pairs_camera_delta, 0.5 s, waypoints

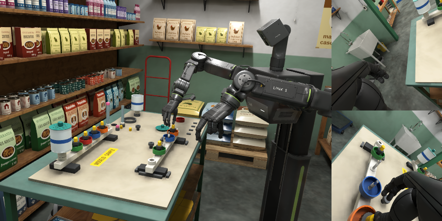R 25 65 1454, -6 96 28, -61 19 -77, 29, tips 14 19 104, 20 61 105, 5 61 105, -8 34 55, -18 33 50. L 143 85 933, -6 96 28, 91 -7 42, 69, tips 13 2 105, 20 -80 105, 5 -80 105, -8 -33 55, -18 -33 50. Base. Camera 598, 5 -96 -28

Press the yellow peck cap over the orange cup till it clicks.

R: position x=+1 y=-10 z=-3 rotation rx=-0.2 ry=+0.0 rz=+0.0 grip=+7 thumb thumb_x=-4 thumb_y=-6 thumb_z=+1 index index_x=+0 index_y=+0 index_z=+0 middle middle_x=+0 middle_y=-1 middle_z=+0 ring ring_x=+0 ring_y=+0 ring_z=-1 little little_x=+0 little_y=+0 little_z=-1 | L: position x=-4 y=+2 z=+0 rotation rx=-0.1 ry=+0.1 rz=-0.2 grip=-1 thumb thumb_x=+0 thumb_y=-1 thumb_z=+0 index index_x=+0 index_y=+0 index_z=+0 middle middle_x=+0 middle_y=+0 middle_z=+0 ring ring_x=+0 ring_y=-1 ring_z=-1 little little_x=+0 little_y=+0 little_z=+0 | base forward=-1 left=+0 turn_left=+0.0
